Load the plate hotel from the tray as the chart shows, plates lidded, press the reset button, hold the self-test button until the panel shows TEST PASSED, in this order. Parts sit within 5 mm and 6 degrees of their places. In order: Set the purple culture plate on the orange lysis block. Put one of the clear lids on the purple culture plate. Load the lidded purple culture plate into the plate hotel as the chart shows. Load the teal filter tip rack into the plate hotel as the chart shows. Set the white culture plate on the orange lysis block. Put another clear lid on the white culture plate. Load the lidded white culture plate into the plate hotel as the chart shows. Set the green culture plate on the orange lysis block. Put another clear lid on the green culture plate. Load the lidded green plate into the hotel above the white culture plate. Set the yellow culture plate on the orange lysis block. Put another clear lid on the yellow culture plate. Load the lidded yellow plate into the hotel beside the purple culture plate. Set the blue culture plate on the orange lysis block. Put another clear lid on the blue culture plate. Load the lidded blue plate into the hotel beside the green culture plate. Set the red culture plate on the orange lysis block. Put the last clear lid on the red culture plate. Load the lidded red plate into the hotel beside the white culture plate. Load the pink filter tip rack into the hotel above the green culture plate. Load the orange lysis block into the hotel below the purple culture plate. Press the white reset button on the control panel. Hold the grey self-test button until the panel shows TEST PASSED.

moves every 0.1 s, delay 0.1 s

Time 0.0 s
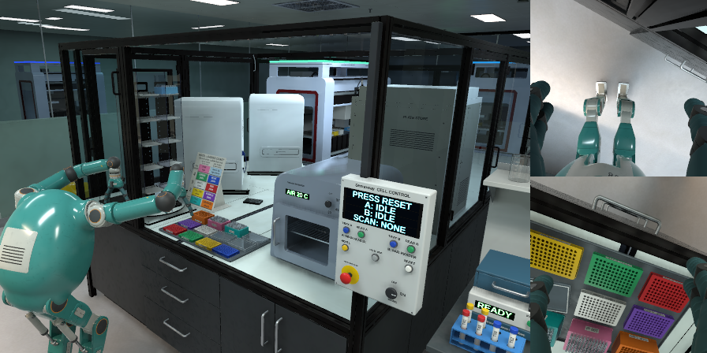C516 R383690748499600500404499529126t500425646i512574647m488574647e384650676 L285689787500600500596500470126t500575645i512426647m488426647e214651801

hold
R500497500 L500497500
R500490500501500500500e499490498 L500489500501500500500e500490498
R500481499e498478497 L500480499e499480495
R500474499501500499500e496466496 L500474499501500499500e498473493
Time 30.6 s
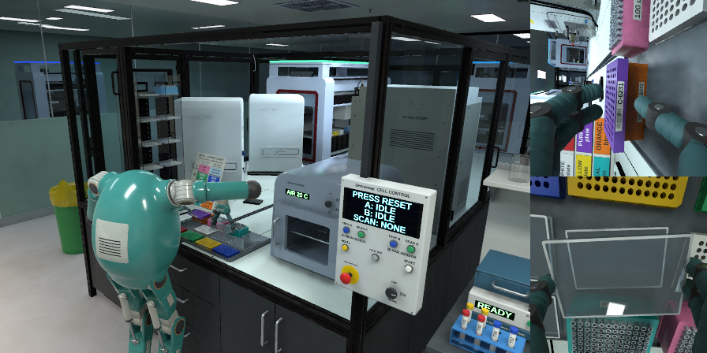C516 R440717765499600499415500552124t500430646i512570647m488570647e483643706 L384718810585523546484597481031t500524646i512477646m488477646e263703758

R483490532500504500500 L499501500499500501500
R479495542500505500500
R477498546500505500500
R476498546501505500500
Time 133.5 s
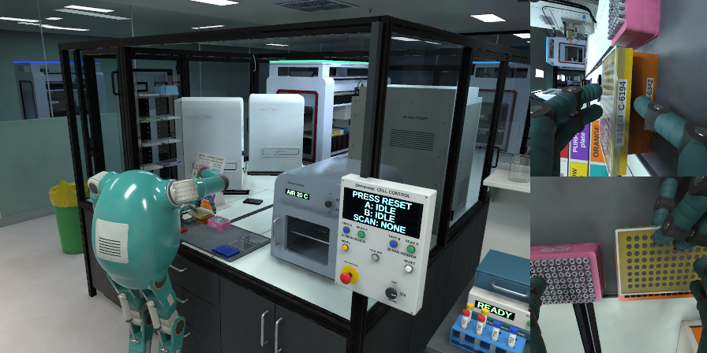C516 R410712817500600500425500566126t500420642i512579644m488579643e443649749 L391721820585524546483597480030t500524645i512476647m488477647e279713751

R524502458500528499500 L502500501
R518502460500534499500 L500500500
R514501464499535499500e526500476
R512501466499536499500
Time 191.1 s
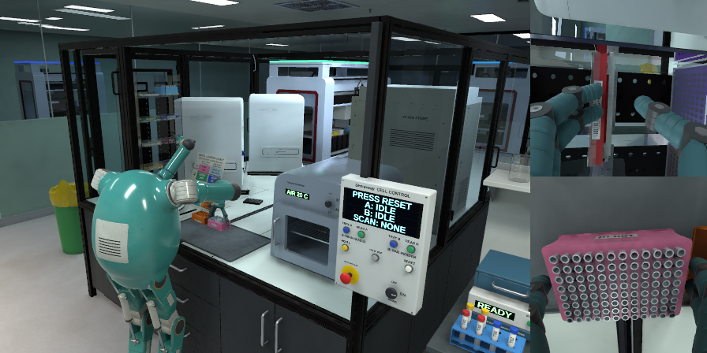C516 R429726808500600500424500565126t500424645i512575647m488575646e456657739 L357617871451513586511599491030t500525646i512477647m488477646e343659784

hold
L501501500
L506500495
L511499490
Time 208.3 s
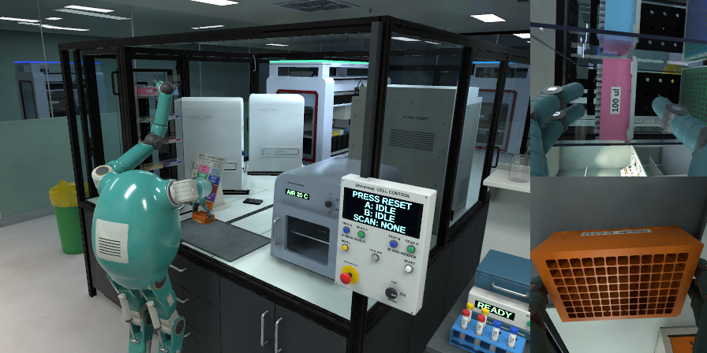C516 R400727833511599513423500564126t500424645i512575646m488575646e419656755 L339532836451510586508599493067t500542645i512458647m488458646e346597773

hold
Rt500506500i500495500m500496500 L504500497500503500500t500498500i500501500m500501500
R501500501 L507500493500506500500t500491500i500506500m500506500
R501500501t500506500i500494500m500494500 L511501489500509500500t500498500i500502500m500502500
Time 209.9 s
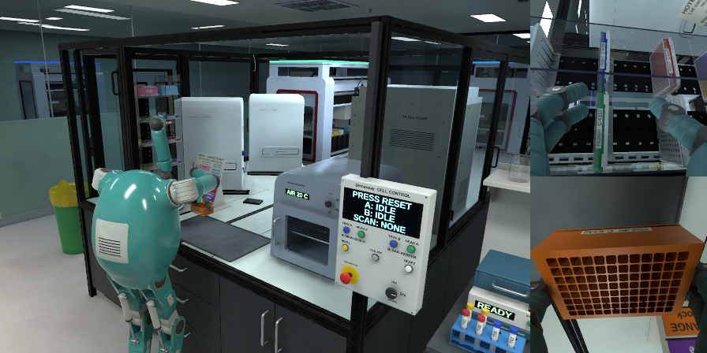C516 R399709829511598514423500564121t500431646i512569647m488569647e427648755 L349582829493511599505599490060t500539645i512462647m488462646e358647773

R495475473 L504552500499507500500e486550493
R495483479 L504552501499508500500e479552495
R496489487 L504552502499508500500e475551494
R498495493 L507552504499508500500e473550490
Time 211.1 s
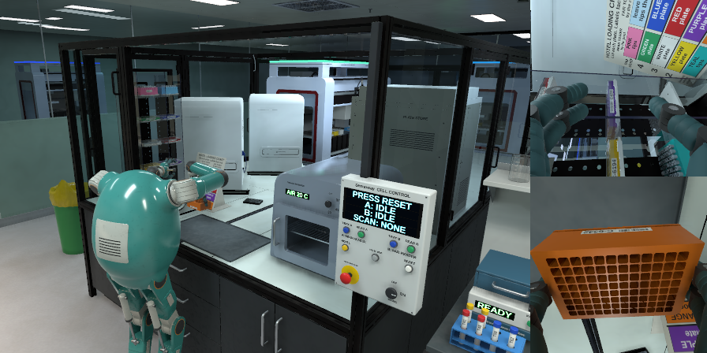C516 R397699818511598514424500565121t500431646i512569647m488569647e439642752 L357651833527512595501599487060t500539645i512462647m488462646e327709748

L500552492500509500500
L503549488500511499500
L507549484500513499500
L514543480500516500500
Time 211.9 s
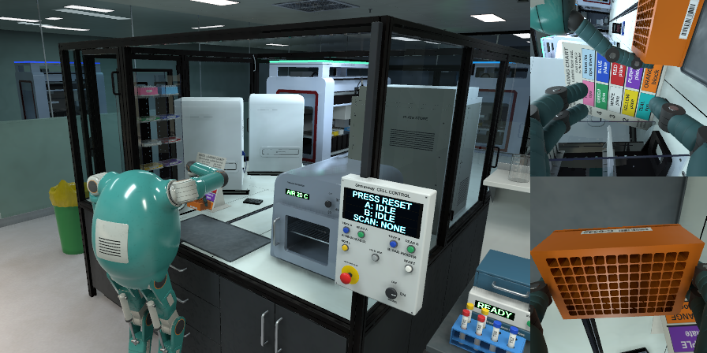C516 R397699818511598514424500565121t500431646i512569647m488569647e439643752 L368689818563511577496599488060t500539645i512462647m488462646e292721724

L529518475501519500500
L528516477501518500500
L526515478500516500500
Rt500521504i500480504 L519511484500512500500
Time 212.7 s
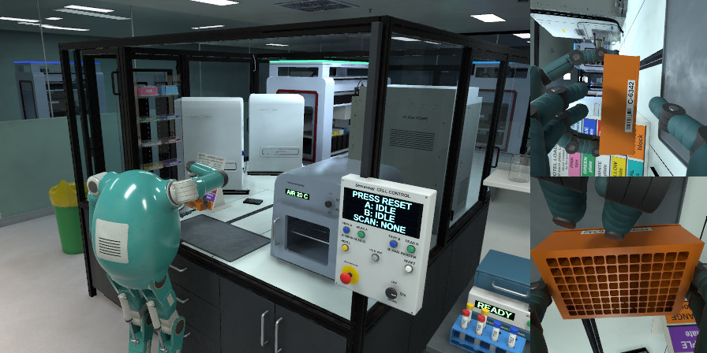C516 R397699818511598514424500565121t500431646i512569647m488569647e439643752 L386699802587510548493599492060t500539645i512462647m488462646e275717735

hold
L504502505
L509504510
L513504513500501500500
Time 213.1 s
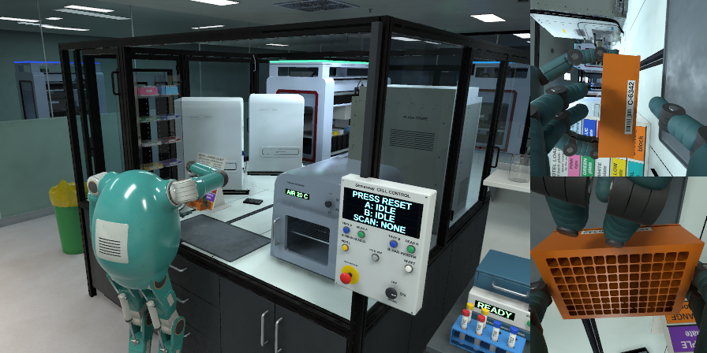C516 R397699818511598514424500565121t500431646i512569647m488569647e439643752 L388700803587509548494599492060t500539645i512462647m488462646e276717736

L513503515
L511501513
L508500509
L504500505
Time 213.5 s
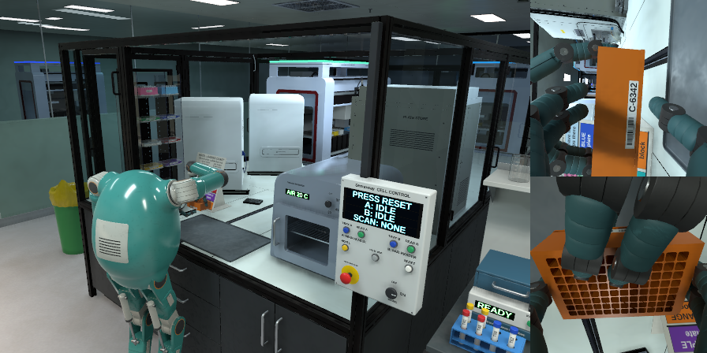C516 R397699818511598514424500565121t500431646i512569647m488569647e439643752 L393701809588509547494599492060t500539645i512462647m488462646e280716743

hold
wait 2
Lt500495500i500505500m500505500
hold
Rt500520504i500479504 Lt500495500i500505500
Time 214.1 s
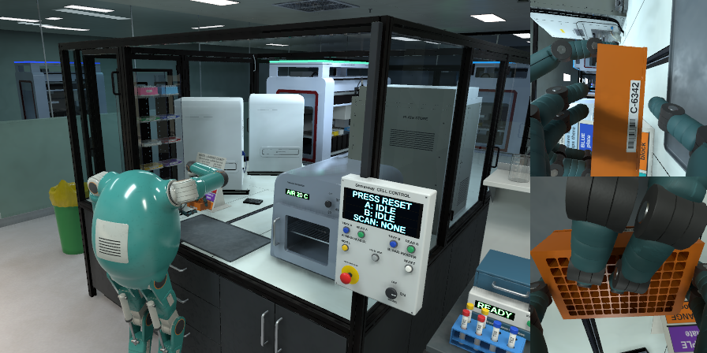C516 R397699818511598514424500565121t500431646i512569647m488569647e439643752 L393701810588509547494599492056t500537646i512464647m488464646e281716744

Lt500495500i500505500m500505500
Lt500495500i500505500m500505500
Lt500495500i500505500
Lt500495500i500505500m500505500
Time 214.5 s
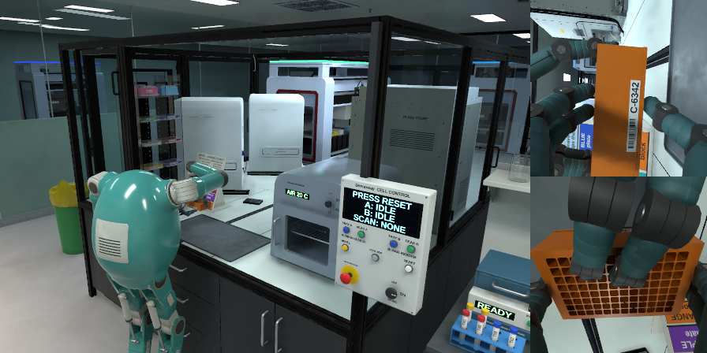C516 R397699818511598514424500565121t500431646i512568647m488568647e439643752 L393701810588509547494599492045t500531646i512470647m488469646e281716744

Lt500495500i500505500m500505500
Lt500496499i500503499m500502500
Lt500489497i500508498m500508498
Lt500482494i500514496m500513497
Lt500480493i500515496m500515496
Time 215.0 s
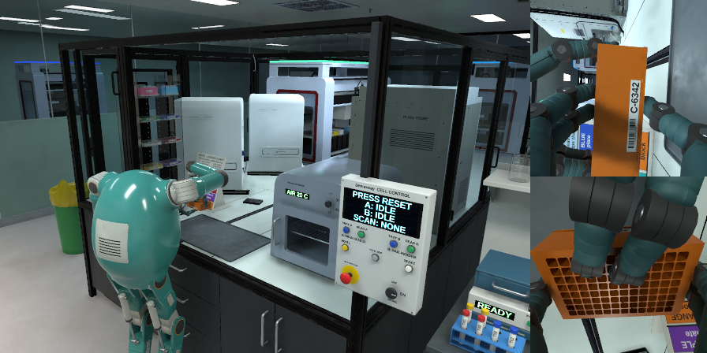C516 R397699818511598514424500565121t500431646i512568647m488568647e439643752 L393701810588509547494599492040t500528645i512472647m488471647e281716744

Li500517496m500516496
Lt500481494
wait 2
R500499500t500510502i500489502m500491502
Rt500501500i500500501m500500501
R500497500t500499500i500502500m500502500
R500495500t500498500i500503500m500503500
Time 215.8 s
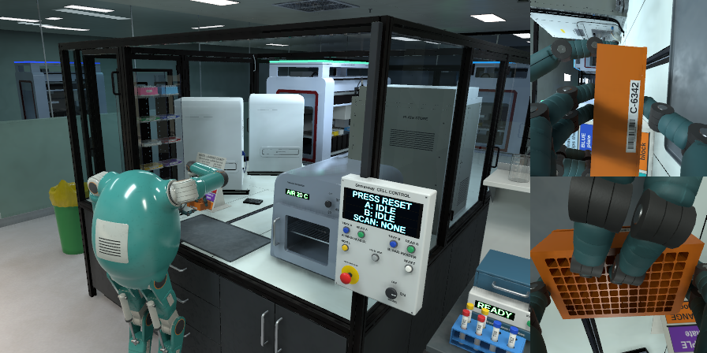C516 R397698818511598514424500565124t500429645i512570647m488570647e439642752 L393701810588509547494600492038t500527645i512472647m488471646e281716744

R500489500t500497501i500503500m500503500
R500482499t500495499i500507498m500507498
R501471499t500493497i500507497m500507497
R502466498t500494497
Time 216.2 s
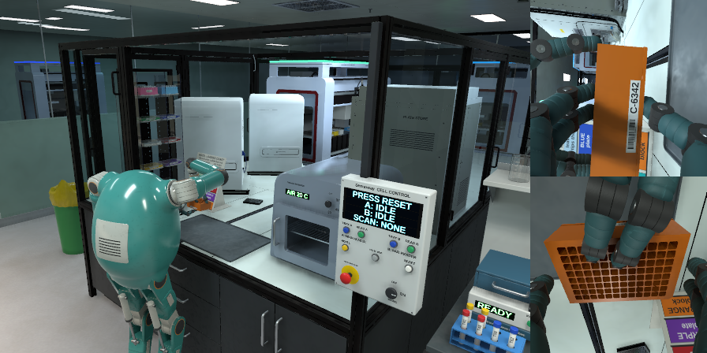C516 R397692818511598514424499565126t500425645i512575646m488575646e439640752 L393701810587510547493599492038t500528645i512472647m488471646e281716744

R501477499 Le495496508
Le489492515
R500500500 Le488490518
Le488489518
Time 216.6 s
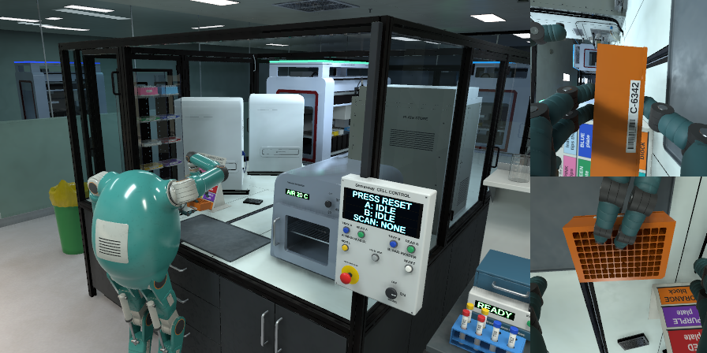C516 R398684817511598514424500565126t500420643i512579644m488579644e439635752 L393701810587510548493599492038t500528645i512472647m488471646e279714747

Le489489517
Le491489517
R508499495 L497500501500498500500e493493510
R522495487 L492498505500496500500e496500498
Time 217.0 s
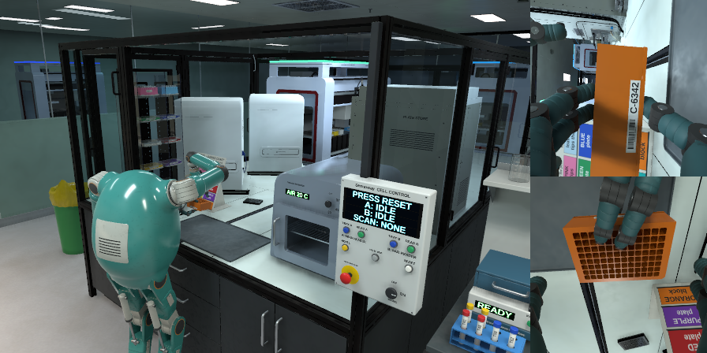C516 R399684817511598514424500565126t500420643i512579644m488579644e441635752 L393701810587510549494599492038t500528645i512472647m488471646e273709755

R535495480 L486497508500492500500e500507485
R543499476500500499500 L479496512500487500500e503513475
R545504476503500497500 L477494515500484500500e511516471
R543509480508499494500 L481492516500482500500
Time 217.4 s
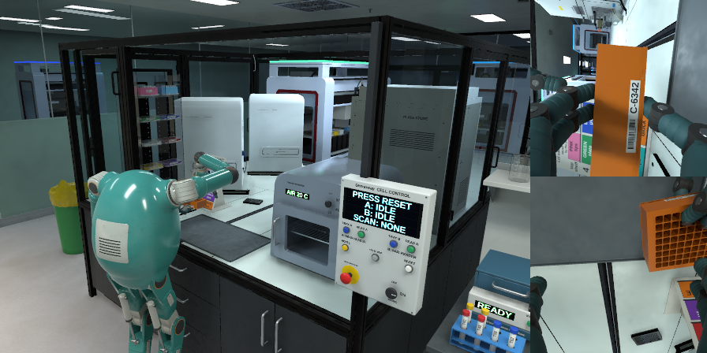C516 R414683808512598515424500565126t500420643i512579644m488579644e453635745 L385700815579510561495599491038t500527645i512472647m488471646e273712749

R537511486512498491500e533501470 L488488514501482500500
R530512491513498490500 L494486513501481500500
R523512496514498489500 L499484512500481500500
R519513499515497489500 L503483511500481500500
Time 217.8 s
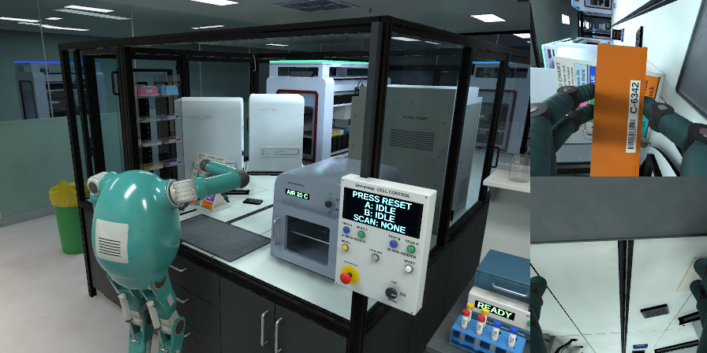C516 R430688803524591533422498562126t500420643i512579644m488579644e468637732 L380694821559509580498599490038t500527645i512472647m488471646e286719737

R516512500515497489500 L504483511500481500500
R514512500514498489500 L505483511500481500500e552495490
R514512501515498489500 L506483512500481500500e542491503
R513512502515497489500 L505483514500481500500e533489516
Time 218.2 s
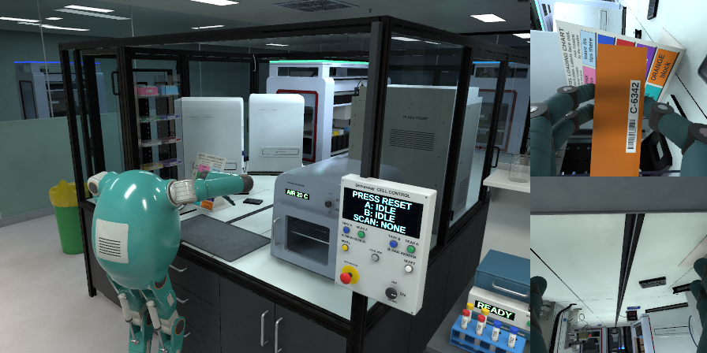C516 R437693804537576553419498559126t500420643i512579644m488579644e473641725 L381687827534510593500599489038t500527645i512472647m488471646e309719730

R513513502515497489500 L504484515500481500500e528487524
R513513502515498489500 L504485515500481500500e530485522
R513511502515498489500 L504484517500481500500e531481522
R513511502514497490500 L502486518500481501500e527479527
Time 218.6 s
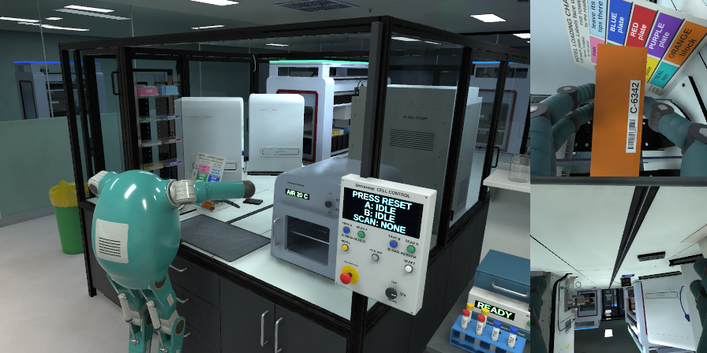C516 R443698805545555570416499555126t500420643i512579644m488579644e476647721 L382680834506510599504599490038t500527645i512472647m488471646e323714739

R510510502511497491500 L501486519500481500500e527477527
R507508501508499494500 L501488520500482500500e525473529
R504503501505499496500 L500487522500482500500e522469532
L495487525500481500500
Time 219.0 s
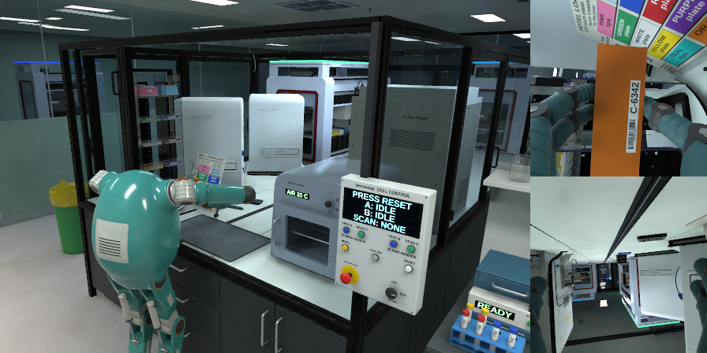C516 R448701806548538579415500552126t500420643i512579644m488579644e476653718 L382674843478510597506599491038t500527645i512472647m488471646e335703751

R501502499500500500500 L488491528500483500500
L480493531500486500500
R500500500 L476497528499490500500
L481499520500494500500
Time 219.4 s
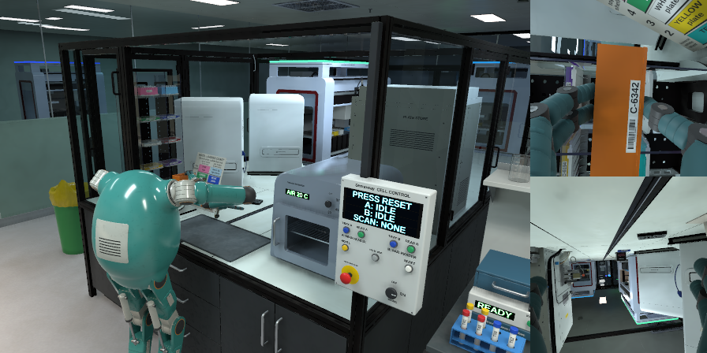C516 R448701806548538579414500552126t500420643i512579644m488579644e477654717 L375671855455510589508599493038t500527645i512472647m488471646e342690763

L488500512500497500500
L495500505500499500500
hold
hold
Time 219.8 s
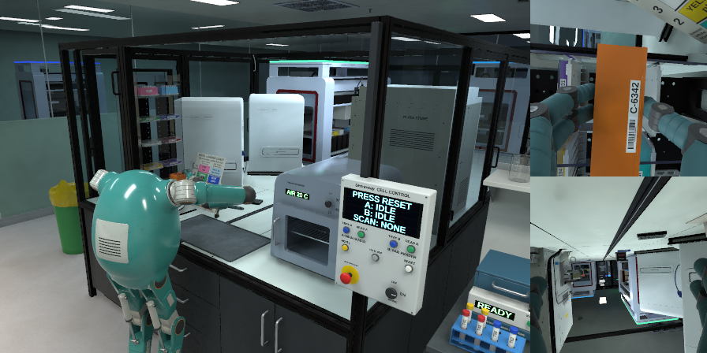C516 R448701806548538579415500552126t500420643i512579644m488579644e477654717 L370671860451510586508599493038t500527645i512472647m488471646e341687767

L496503503
L491507507
L485512512
L481515515501501501500
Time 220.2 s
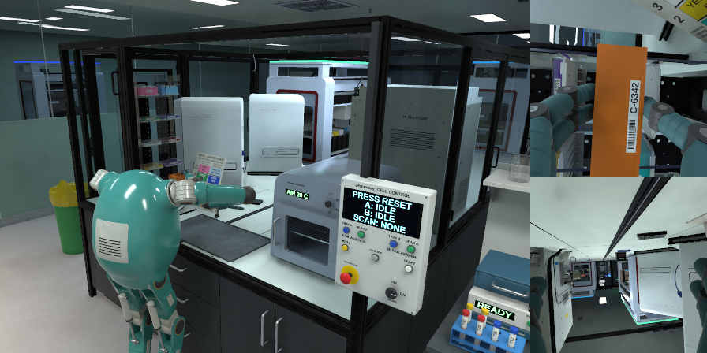C516 R448701806548538579414500552126t500420643i512579644m488579644e477654717 L368673862451510587508599493038t500527645i512472647m488471646e340688767

L480516516
L480515515501501500500
L482515514
L485514512501500500500
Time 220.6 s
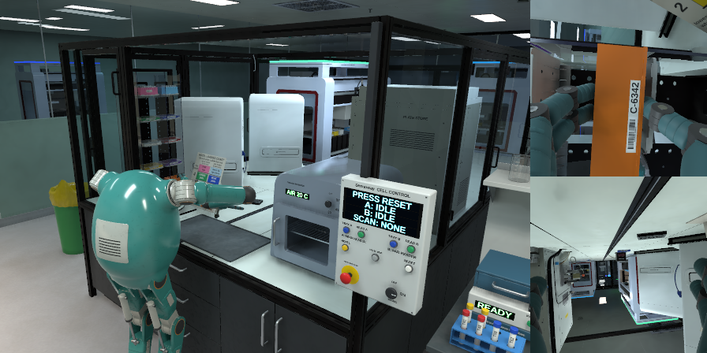C516 R448701806548538579414500552126t500420643i512579644m488579644e477654717 L359680869452509587508600494038t500527645i512472647m488471646e333692769

L489510508
L494507505
hold
hold
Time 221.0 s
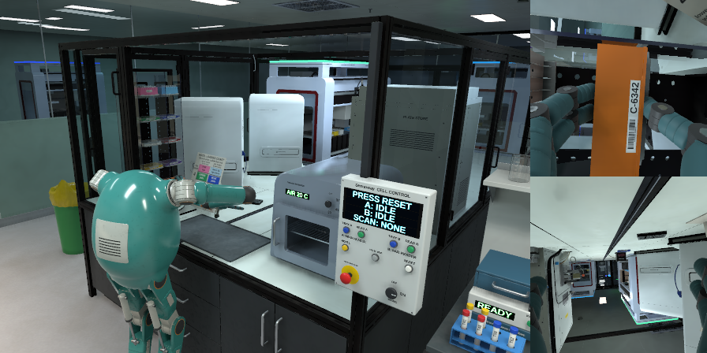C516 R448701806548538579414500552126t500420643i512579644m488579644e477654717 L355684872452508587508600495038t500527645i512472647m488472646e330693770

hold
L500501500t500490498i500509498m500508498
Lt500501500i500501500m500501500
L500501500t500501500i500498500m500498500
L500501500t500502500i500497500m500497500
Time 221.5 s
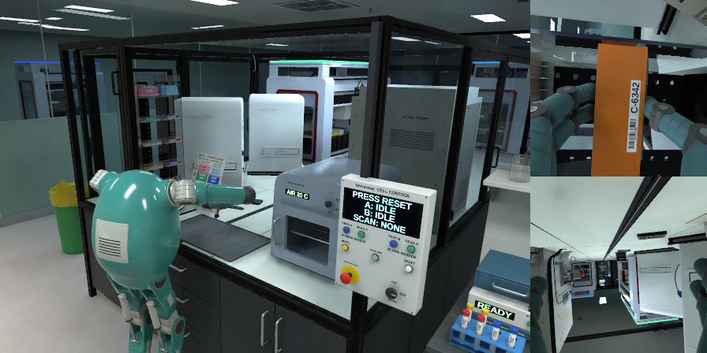C516 R448701806548538579415500552126t500420643i512579644m488579644e477654717 L355684872452508587508600495042t500530645i512471647m488471647e330693770

L500501499t500503500i500496500m500496500
L504501497t500508500i500492500m500492500
L516502489499500500500t500508500i500492500
L526504481498499499500m500495500
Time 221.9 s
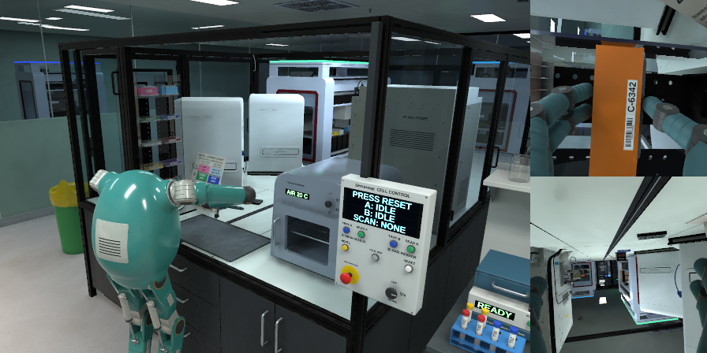C516 R448701806548538579415500552126t500420643i512579644m488579644e476654717 L356685871452508587508600495051t500534645i512466647m488465647e330693770

L521513485t500503500i500497500
L509522494
L501525499t500501500
L499521500
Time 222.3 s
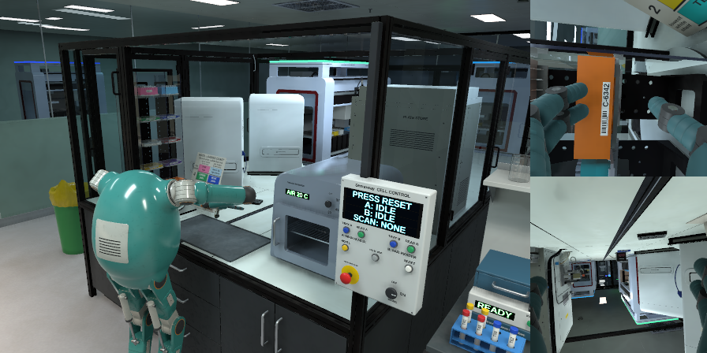C516 R448702806548538579415500552126t500420643i512579644m488579644e477654717 L363693866451510587508599494059t500539645i512462647m488462647e335693766

L498513502
L496505504
L493501506
L492501507
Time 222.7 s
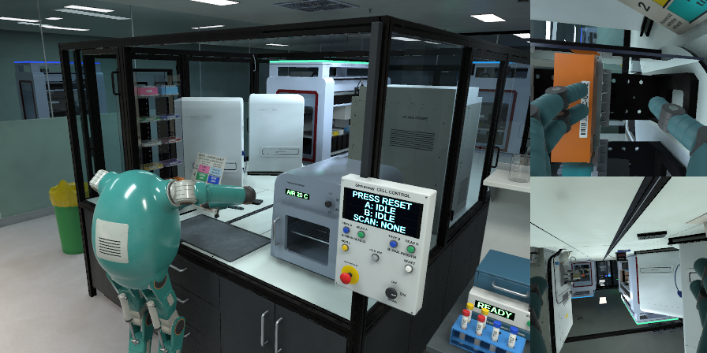C516 R448701806548538579414500552126t500420643i512579644m488579644e477654717 L362697867451510587509599494059t500539645i512462647m488462647e334693767

L491500507
L491499507
L492500507
L493500506
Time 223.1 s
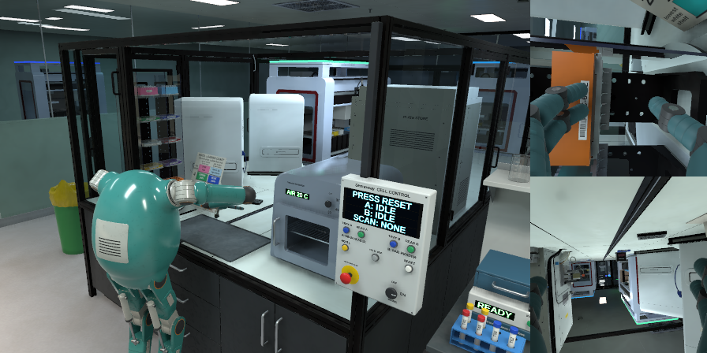C516 R448701806548538579414500552126t500420643i512579644m488579644e477654717 L358697870451510587509599494059t500539645i512462647m488462647e333693768

L494500505
L496500504
L498500502
L500500499
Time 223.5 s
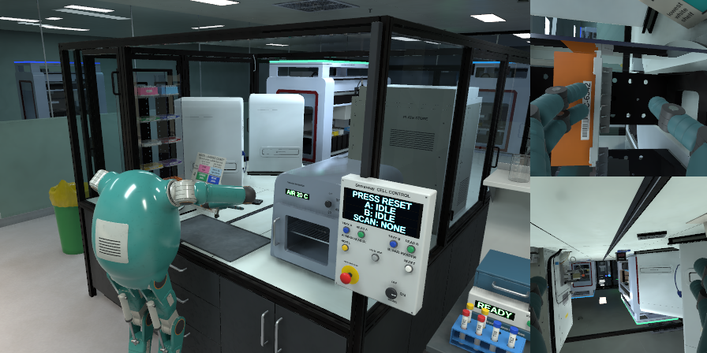C516 R448701806548538579415500552126t500420643i512579644m488579644e477654717 L356697872451510587509599494059t500539645i512462647m488462647e331693769

L506500495
L512498490
L512488488
L510479489
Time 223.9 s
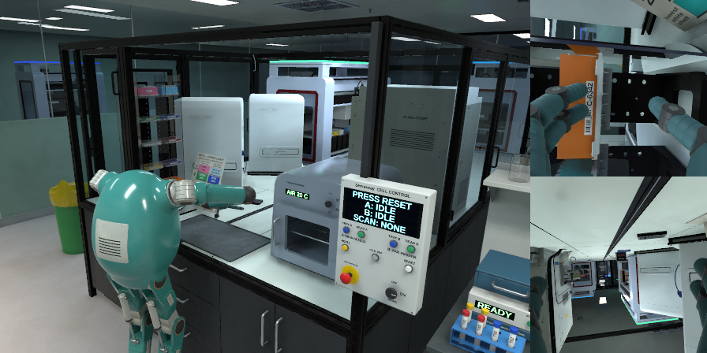C516 R448701806548538579415500552126t500420643i512579644m488579644e477654717 L359696869451510587509599493059t500539645i512462647m488462647e332693768

L509475489
L509476490
L505485494
L502494498
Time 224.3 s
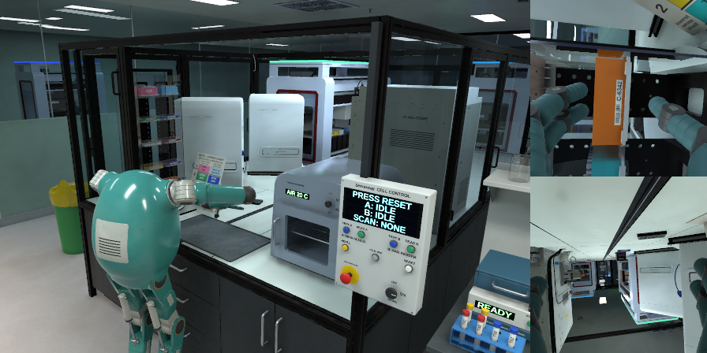C516 R448701806548538579415500552126t500420643i512579644m488579644e477654717 L363685865451510587509599493059t500539645i512462647m488462647e335693766

hold
L500500500
B500499500
B496497498
B487494495
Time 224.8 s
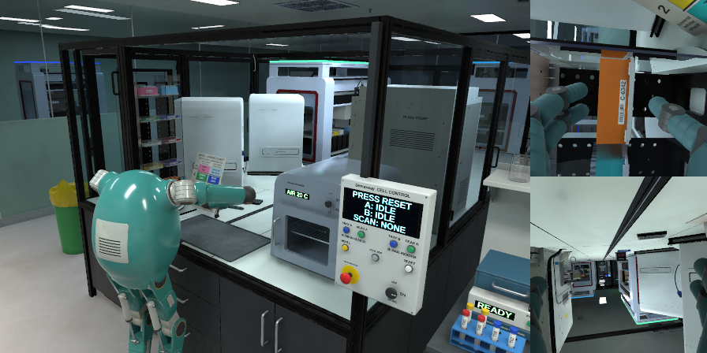C516 R448701806548538579415500552126t500420643i512579644m488579644e477654717 L363685864451510587509599493059t500539645i512462647m488462647e335693766

B478491492
L500497496500500500500 B469487489
B461483486
B454479483
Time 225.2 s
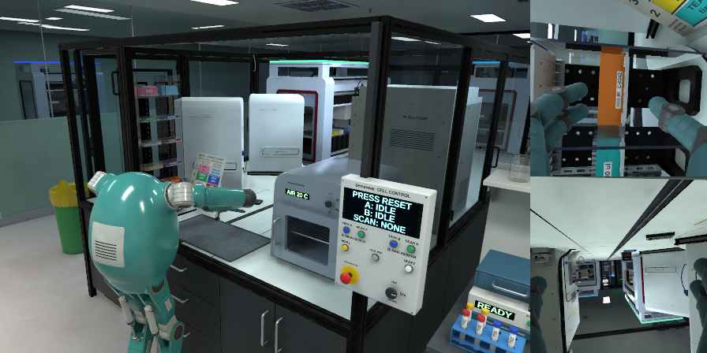C516 R451701791550538578416500554126t500420643i512579644m488579644e477654705 L368685852454510588508599493059t500539645i512462647m488462647e337693757

B449477481
B444476479
L499499499 B441475478
B439474478
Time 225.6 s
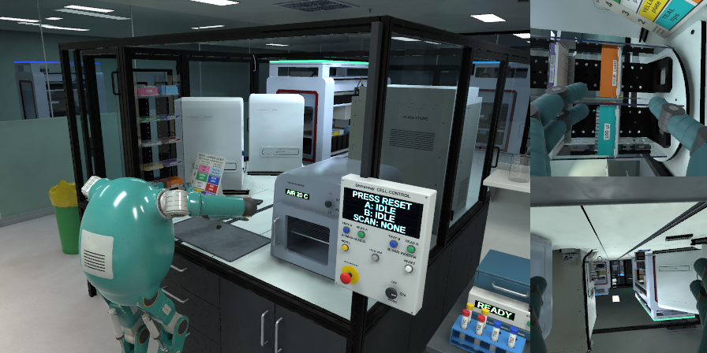C516 R459701755556538574420500560126t500420643i512579644m488579644e479654664 L380685821460510591508599492059t500539645i512462647m488462647e343692726

B439473478
B441474478
B442475478
B445476480
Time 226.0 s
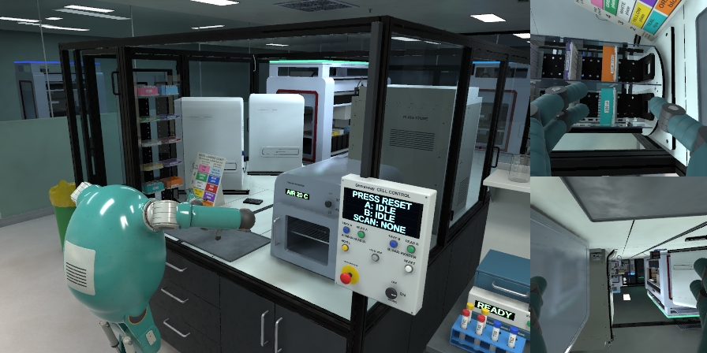C516 R463701722560538571424500565126t500420643i512579644m488579644e478654635 L389685793465510593507599492059t500539645i512462647m488462647e346693704

B451478482
B457481484
B464484486
B472488489
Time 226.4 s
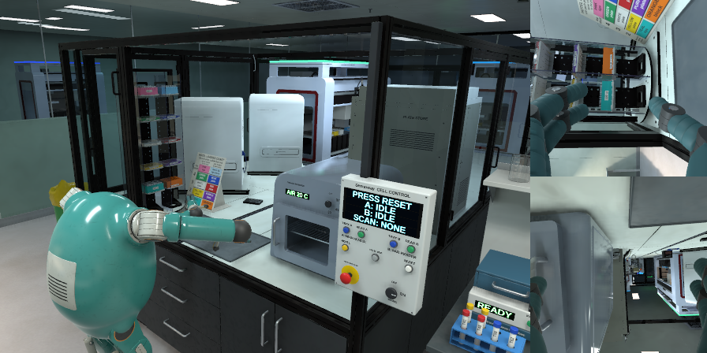C516 R465701692564537567427500569126t500420643i512579644m488579644e475654603 L395685768470510595507599492059t500539645i512462647m488462647e347693680

B481492493
B489495496
hold
B500497499
